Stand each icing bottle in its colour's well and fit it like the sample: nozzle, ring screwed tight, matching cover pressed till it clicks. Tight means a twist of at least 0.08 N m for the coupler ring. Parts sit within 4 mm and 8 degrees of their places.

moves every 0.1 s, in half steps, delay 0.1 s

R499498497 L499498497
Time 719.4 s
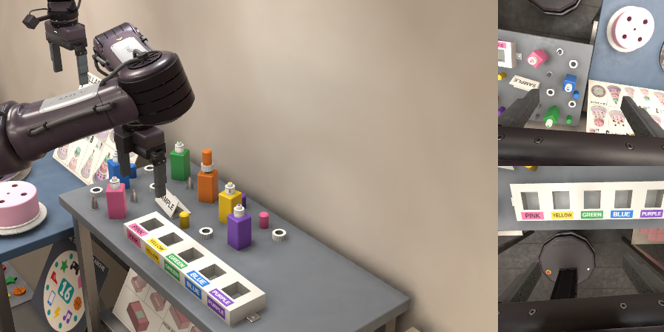C527 R449674560500600500567500426110e468595489 L396651651500600500433500574110e323577634

B502497499
B508488498
B516477496
B523466493
B528457491
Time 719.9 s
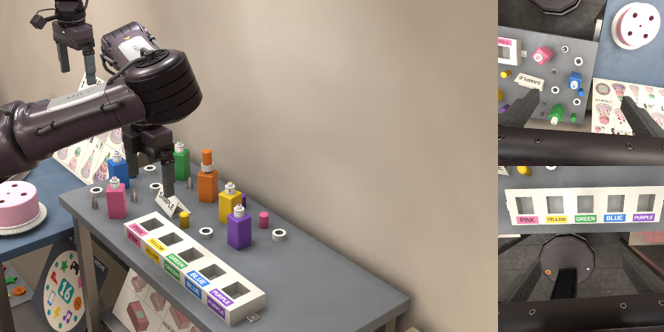C527 R456674557501600500567499426110e473595487 L403651650501600500433501574110e330577633

B531452490
R500500496 B533450489
B533451490
B530454491
B526461492
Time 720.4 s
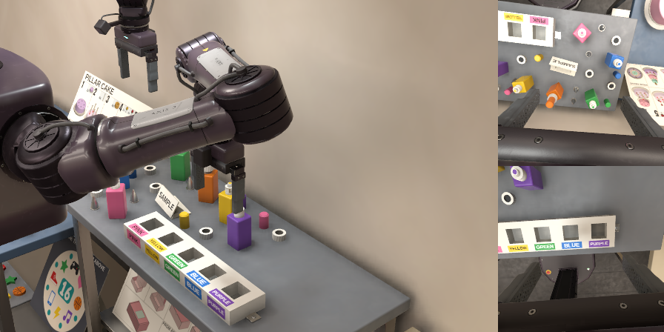C527 R490675544500600500564500423110e502595475 L442651638500600500436500577110e364577626

B520470494
B513480496
hold
hold
hold
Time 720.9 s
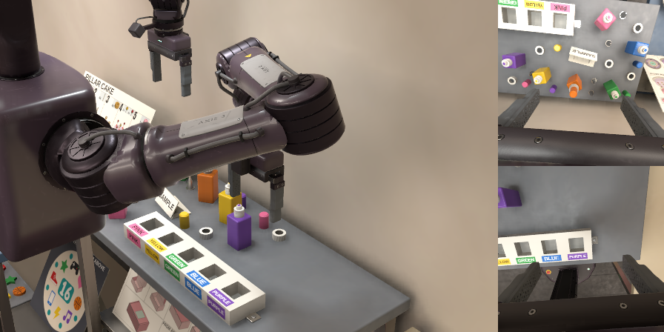C527 R505675538499600500562500422110e518595467 L458651633499600500438500578110e382577621

hold
hold
hold
L504500495
hold
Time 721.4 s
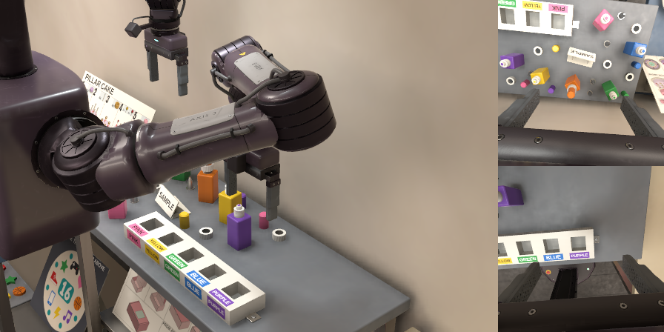C527 R504675538500600500563500422110e517595467 L457651634500600500438500578110e383577621

hold
hold
R510492491e496490494 L497512509500508500460e510498497
R528486481e491476479 L500530523500518500460e512496496
R554474464e480464461 L501556543500532500460e518510504
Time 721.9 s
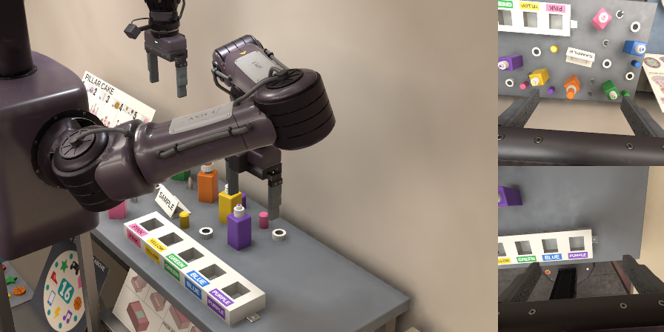C527 R505673537500600500563500422110e517594466 L456653635500600500441500581110e383576621

R572464450e472456449 L501578560500544500500e523532519
R584456441e466450449 L499592572501552498469
R591452440e467456458 L497596578501556498500e531552524
R586452440e472466471 L496598580503556499500e534570530
R578458446e478474483 L498598580503556499500e536586530
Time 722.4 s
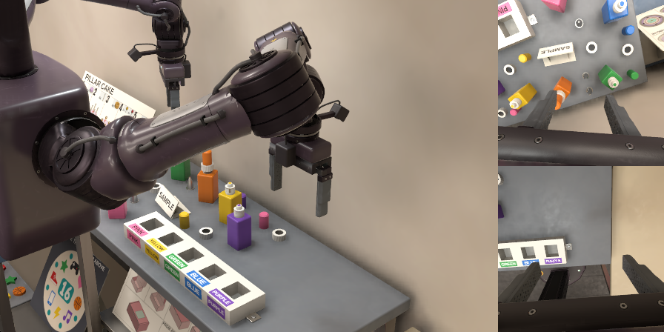C527 R527663523500600500563501422110e509583452 L456676654500600499483501598064e388584625

R558470459e486484497 L498594576501554498500e540584523
R535480475 L498588570501550498500e542578513
R515490488 L498564551503538499500e536564507
L495538530503524499500
L495516513
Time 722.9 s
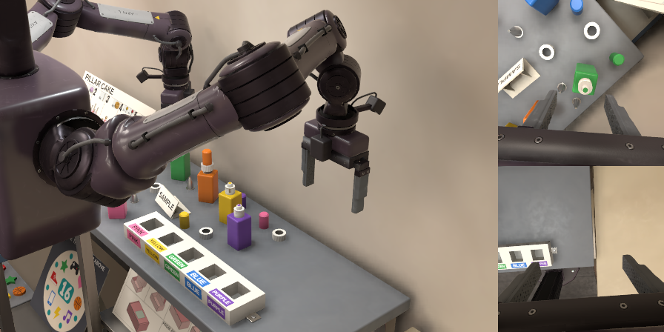C527 R539657516500600500563500422110e506580449 L457699672500600500526500597064e397605631

R497498497 L497502501
L499498497500500500500
hold
hold
hold
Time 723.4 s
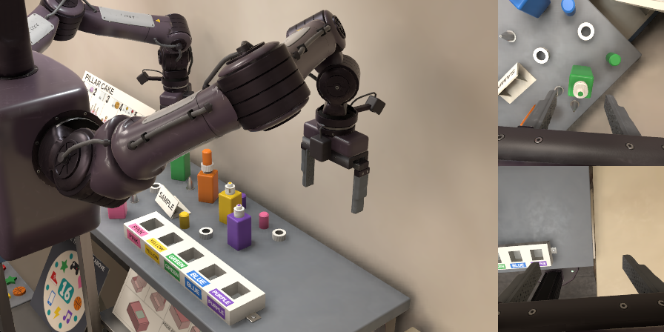C527 R539657516500600500563500422110e506580449 L456700673500600500529500596064e398607631

hold
R495498496 L498496495
L496496494
R497498497
hold
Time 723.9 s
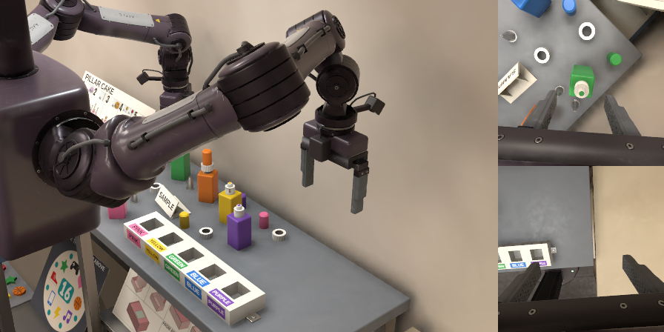C527 R538657515500600500563500422110e506580449 L456700673500600500528500596064e398606631

hold
L501522498500504500500
L501546498500506500500e519540501
L498562499500504500500
L498566499
L499560497e520548499
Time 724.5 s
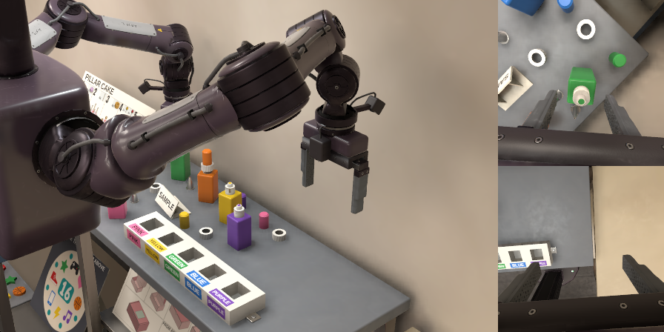C527 R538657515500600500563500422110e506579449 L457708673500600500531500595064e399612631

R497498497 L497548497501500498473
L494530498
L496510499
L499500497
hold
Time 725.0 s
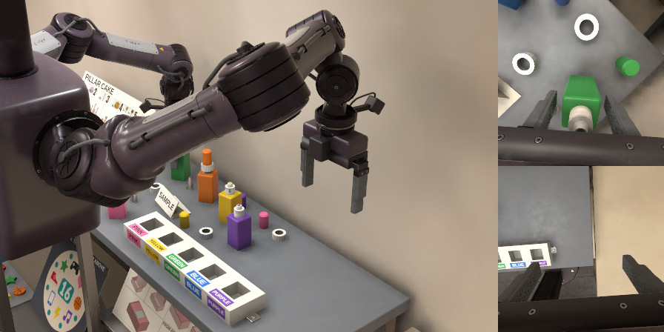C527 R538657515500600500563500422110e505580448 L456720673500600500531500595064e401620631

hold
hold
hold
hold
L499472497
L499446497
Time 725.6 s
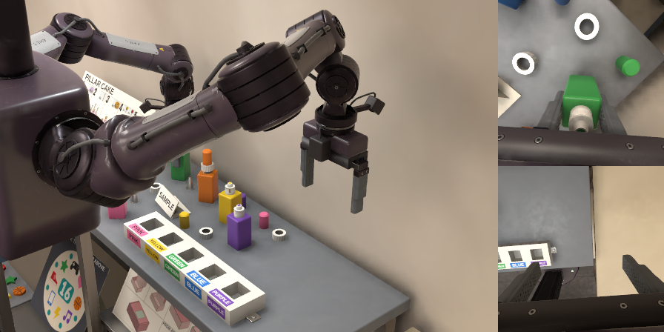C527 R538657515500600500563500422110e505580448 L457719673500600500531500595042e401620631

L496432499
L495438496
L497462497
L497486497
hold
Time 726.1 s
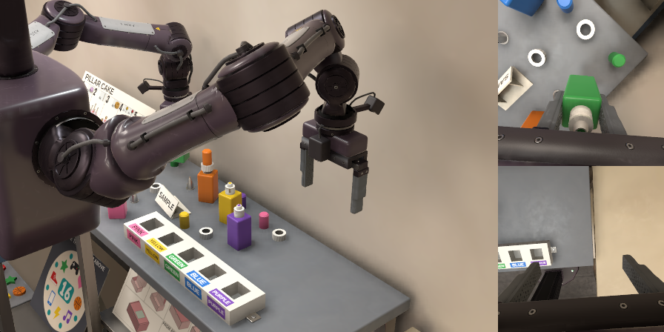C527 R538657515500600500563500422110e505580448 L456706673500600500531500595042e398613632

hold
L500482487502504501500
L502466471502508501500
L506458432500512500500
L511458395498516499500
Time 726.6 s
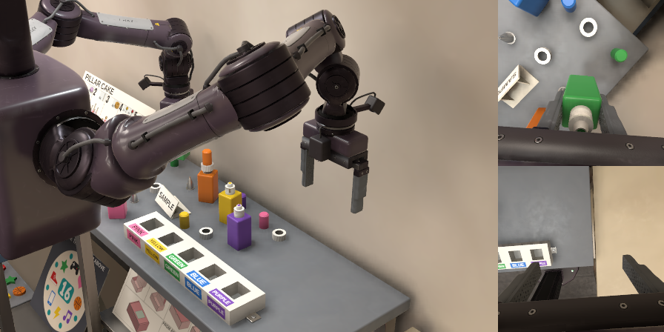C527 R538657515500600500563500422110e505580448 L457702668500600501535499594042e396611632

L514466375500518500500e483476500
L515476367499520502500e500476496
L517486361499520502500e512472492
L517492361498520499500e525480490
L517496361497520501500e534486489
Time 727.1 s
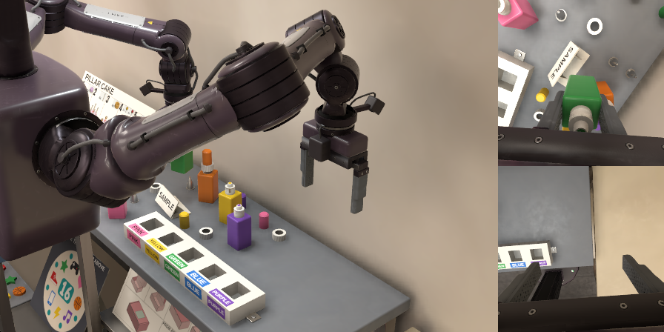C527 R538657515500600500563500422110e505580448 L462695633500600501551499586042e391603632

L517498361497520501500
L516504363500520500500e556494482
L516508363500520500500e568482472
L516514365498520499500e575488466
L515520367498520499500e580506461
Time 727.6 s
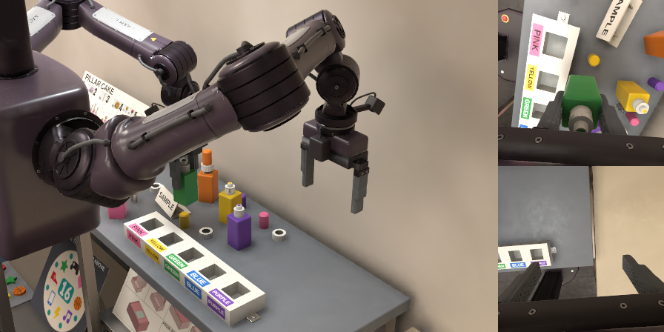C527 R538657515500600500563500422110e505579449 L467696596500600501567499574042e403599627

L513530373498520499500e585520455
L512538387500518500500e579522454
L507540424500514500500
L501534462498508499500
L498518489498504499500
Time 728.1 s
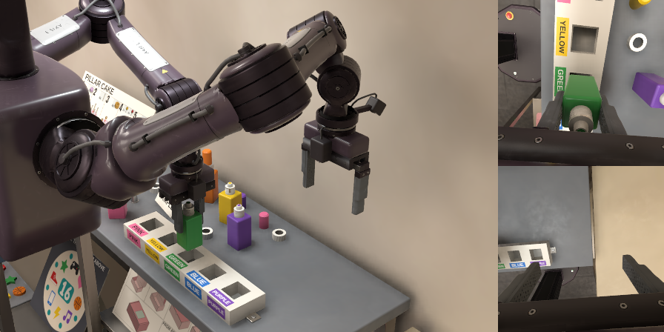C527 R539657515500600500563500422110e505580449 L471706567499600501578500563042e424603615

L496504499
hold
L498498499
hold
L500506500
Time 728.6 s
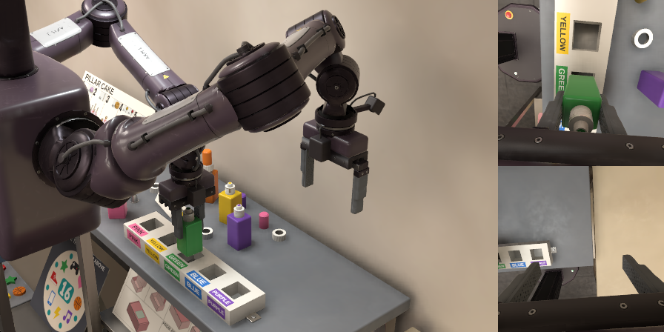C527 R538657515500600500563500422110e505580449 L471708567500600500579500562042e425605615

L499516502
L497520503
L497522501
L497528501
L497532501
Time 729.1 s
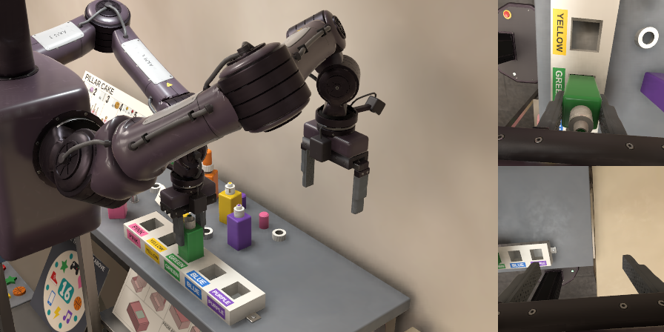C527 R538657515500600500563500422110e505580449 L471713567500600500579500562042e427608614

L498526499
L496516499
L496506499
hold
hold
L498502499500500500515
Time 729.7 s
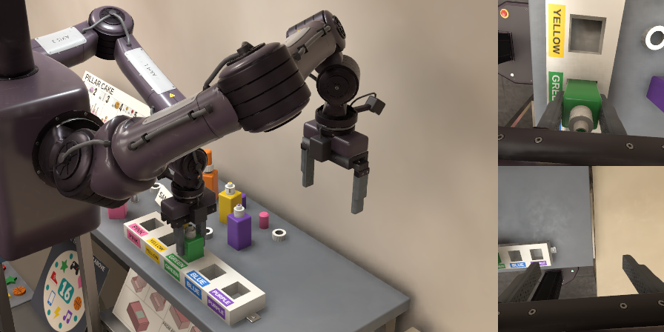C527 R538657515500600500563500422110e505580449 L471718567500600500578500562042e428612614

hold
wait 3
L497500501
hold
hold
L496498500
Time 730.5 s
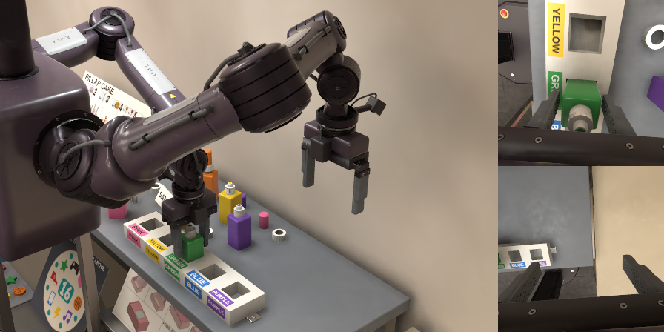C527 R539657515500600500563500422110e505580449 L471719567500600500579500562057e428612614

hold
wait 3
L497498501
L497498503
hold
hold
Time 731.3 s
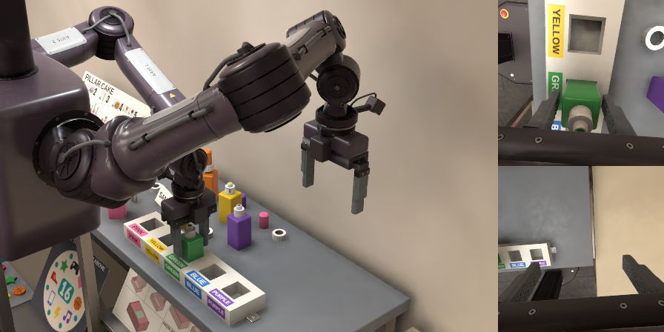C527 R538657515500600500563500422110e505580449 L471718567500600500579500562057e428612614

hold
L496484500
L496464499e492472504
L498432499
L500410506500500500508
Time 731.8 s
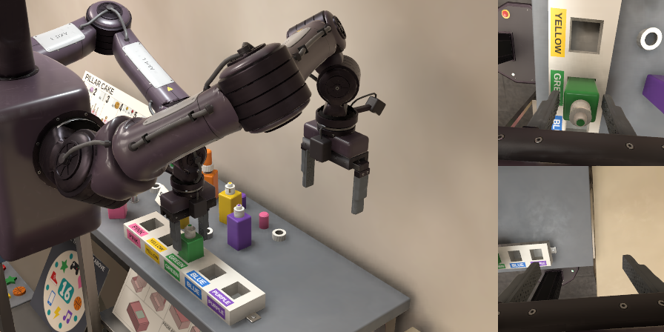C527 R538657515500600500563500422110e505580449 L471713567500600500579500562057e427609614

L513420539500494500500
L528446574500490500500
L538474599500488500500e475484514
L542492611500486500500e486496510
L546500613500486500500e493504506
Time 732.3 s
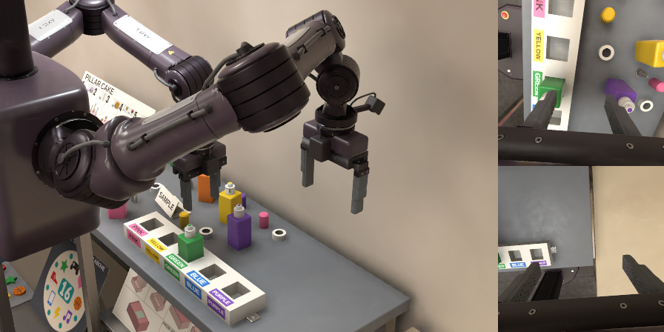C527 R538657515500600500563500422110e505580449 L478698584500600500574500568065e419600618

L543504610500486500500e504510500
L538506604501488498500e512512496
L536508594501488498500
L526506569
L514504542500496500500
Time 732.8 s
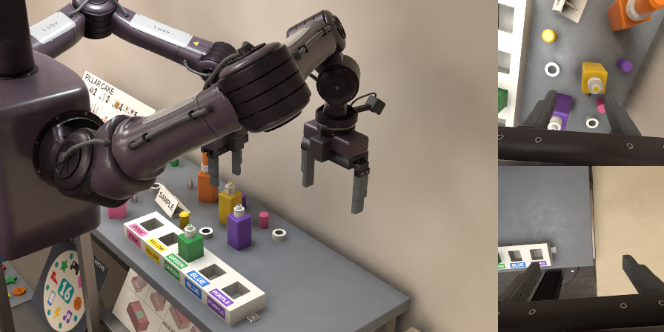C527 R538657515500600500563500422110e506579448 L490699613500600500565500576065e420602619

L504500518503496499500
L499498504503498499500
L496498499
hold
hold
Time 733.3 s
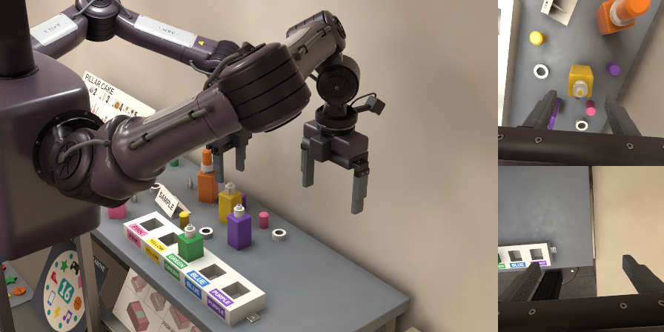C527 R538657515500600500563500422110e505580448 L491700616500600500564500577065e421603618

hold
R497498503
hold
hold
hold
L496520499
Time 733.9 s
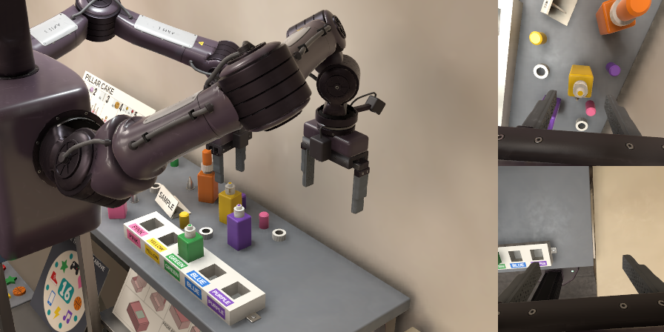C527 R538657515500600500563500422110e506579449 L491700616500600500564500577065e421603618

L496544499
L496562499
L497566501
L497560501
L497548501500500500472
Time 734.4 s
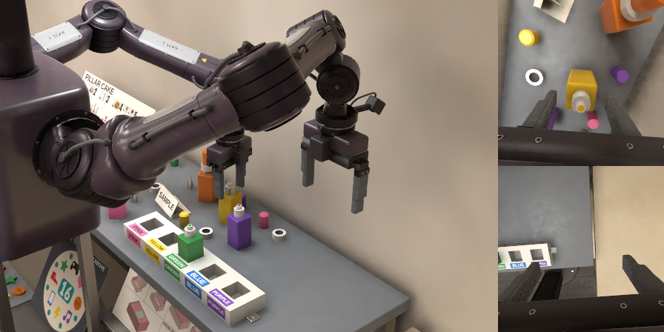C527 R539657515500600500563500422110e506579449 L491712616500600500564500577065e423610618

L496530499
L496512499
hold
hold
hold
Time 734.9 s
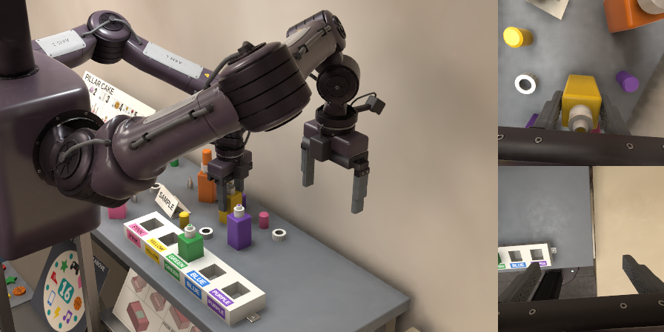C527 R538657515500600500563500422110e506579449 L492720616500600500564500577041e425615617

hold
hold
L496472500e501480496
L496444500
L497432501
L496438499
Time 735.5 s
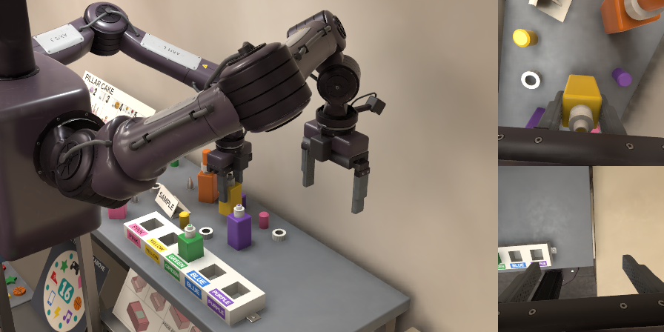C527 R539657515500600500563500422110e505580449 L491712616500600501564500577042e424611617

L496462499
hold
L497498501
hold
L494496498
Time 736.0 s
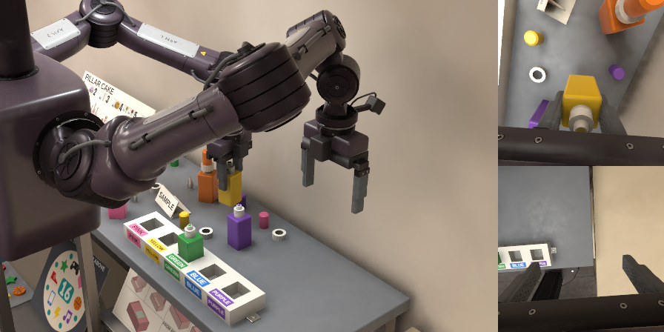C527 R539657515500600500563500422110e505580449 L491706616499600500564500577042e422607618

L487486489499502497500
L474476478499504497500
L450474452500510500500
L425480427500514500500e460480521
L410490414500514500500e458482521
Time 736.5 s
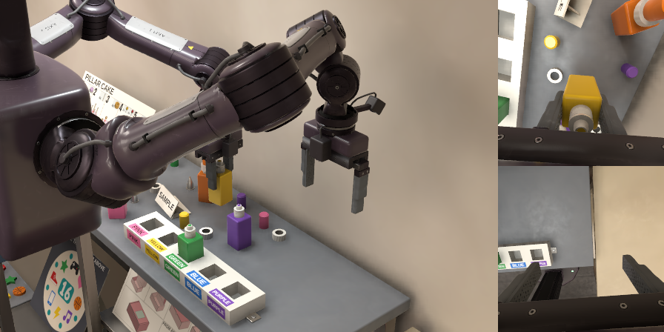C527 R538657515500600500563500422110e505580449 L484702608500600500568500573042e417603621

L408500408499514502500e466492517
L410512409499516502500e478504513
L419520419499514502500e488508510
L444524445497510501500e499512504
L469524469498506499500
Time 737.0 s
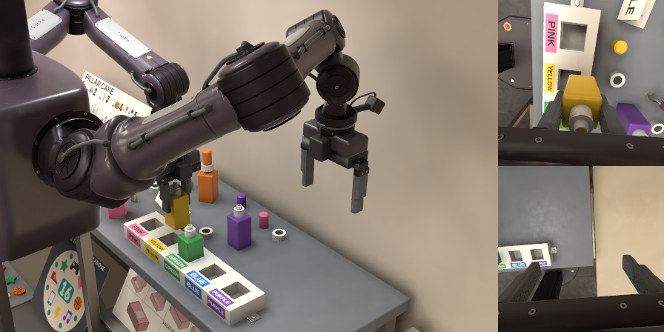C527 R538657515500600500563500422110e506579449 L461704585500600500577500564042e408602625

L485516488500504500500
L492504497
hold
hold
L498508499
L498518499
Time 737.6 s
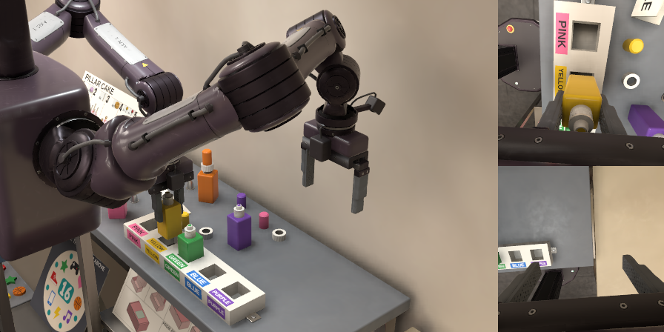C527 R538657515500600500563500422110e506580449 L458707583500600500579500562042e409603626

L498522499
L498522499
L498528499
L496532499
L496526499
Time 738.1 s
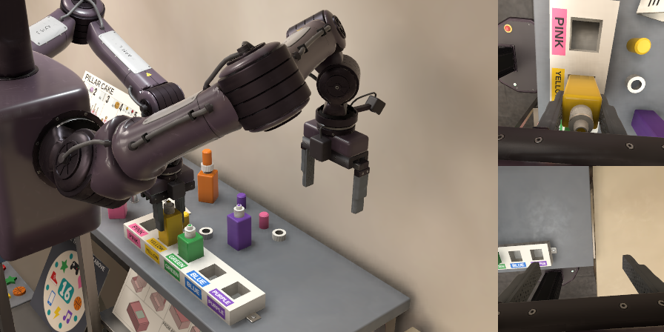C527 R538657515500600500563500422110e506580449 L459714583500600500579500562042e411608625

L497516501
L497506501
hold
hold
L496500499500500500515
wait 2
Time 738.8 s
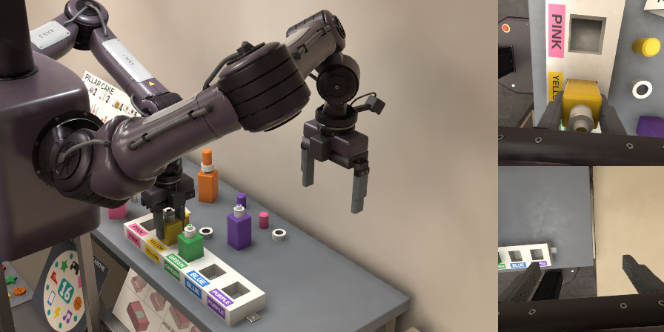C527 R538657515500600500563500422110e506580449 L459718583500600500579500562042e412610625

hold
hold
L497498501
hold
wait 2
L498482499
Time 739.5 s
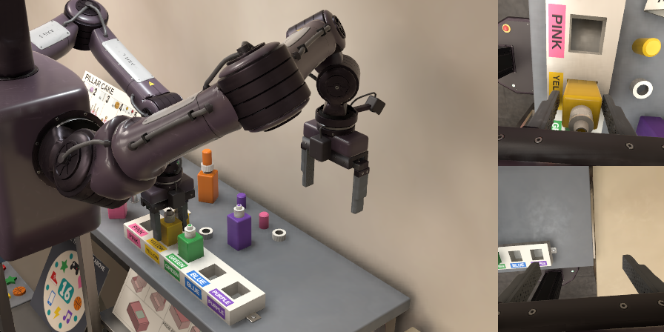C527 R538657515500600500563500422110e506580449 L458718583500600500579500562057e412610625

L498462499e494476500
L496430500e483456500
L492408505500502500508e469446503
L466422534500516500500e436454517
L437450566500530500500e405472527
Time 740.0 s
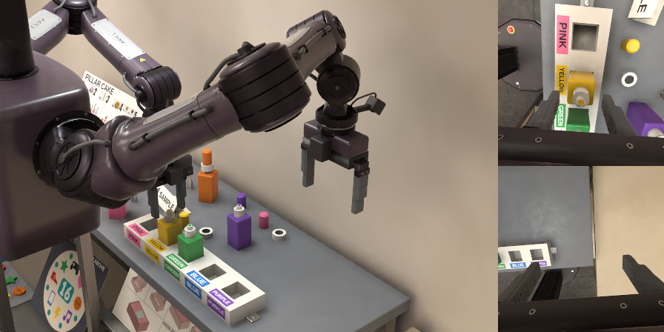C527 R539657515500600500563500422110e506580449 L457702584500600500580500560057e408602626

L419476585500536500500e385486528
L415494592500538500500
L415502592500540500500
L416506588499540502500
L419508585501538503500
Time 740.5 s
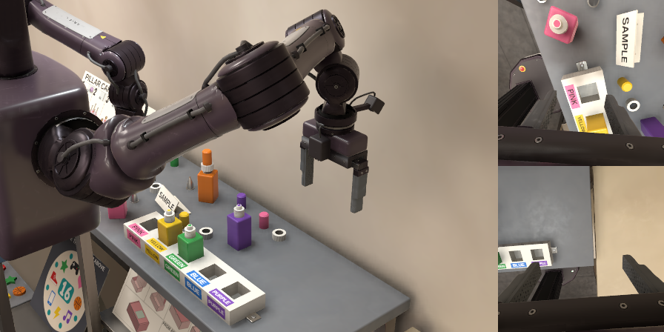C527 R538657516500600500563500422110e506580449 L436698608501600500596499528065e375599632

L428508578502534501500e408526489
L447506557500526500500e438516488
L466502534502516501500e467510492
L484500515502508501500e486504497
Le502502501
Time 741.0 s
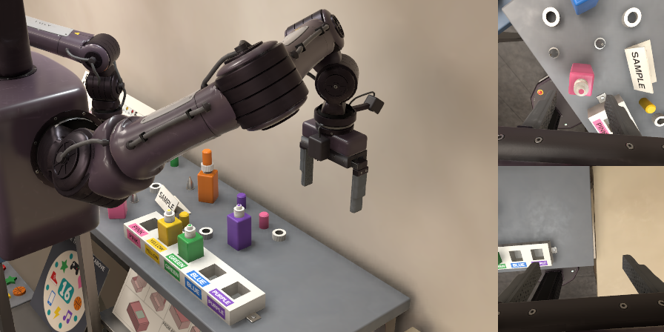C527 R538657516500600500563500422110e506580449 L421700624500600500600500505065e352606630

hold
hold
hold
hold
R497498497
hold
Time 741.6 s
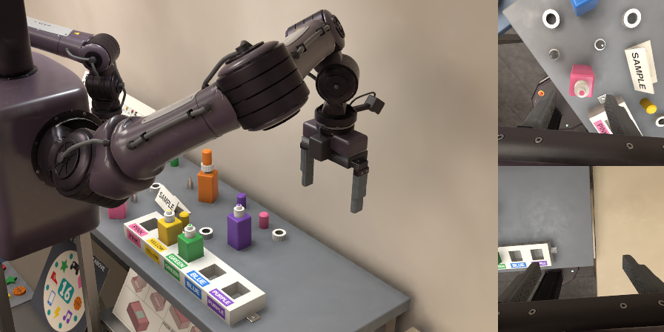C527 R538657516500600500563500422110e506579449 L421700624500600500600500504065e352607630

hold
hold
L501520498
L501544498e518518509
R499500497 L499560497e522532510
L500566500e515538510
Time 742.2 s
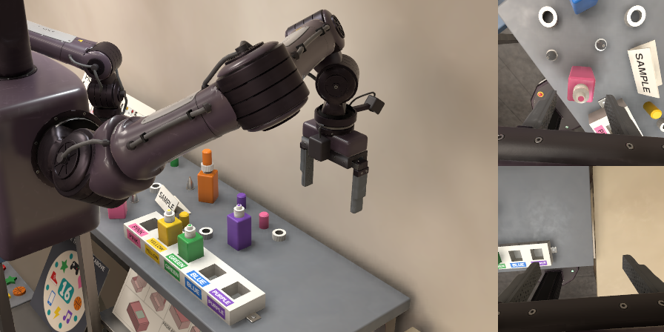C527 R538657515500600500563500422110e506579449 L422706624500600500600500504065e353608631

L498562499e516534508
L496550499500500500472e511528506
L499528497e511520504
L499510497e506510502
R499498497 Le502504501
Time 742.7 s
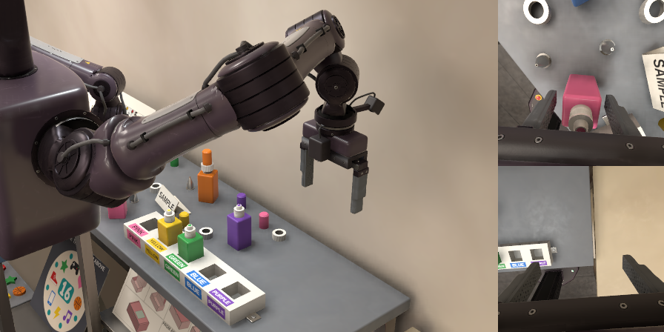C527 R538657515500600500563500422110e506580449 L422720624500600500600500504065e356617632

L498500499
hold
hold
hold
hold
L499472497
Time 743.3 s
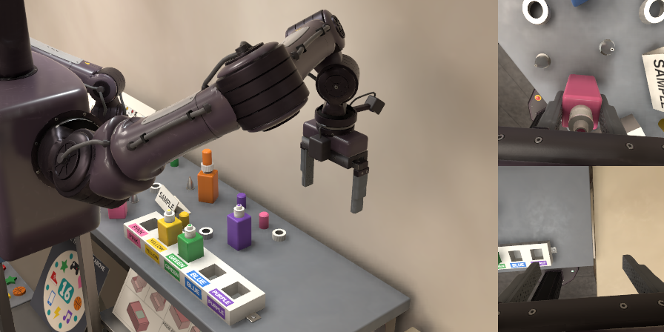C527 R538657515500600500563500422110e505580449 L422720624500600500600500504042e356617632

L499444497
L499434497
L498440499
L498462499
hold
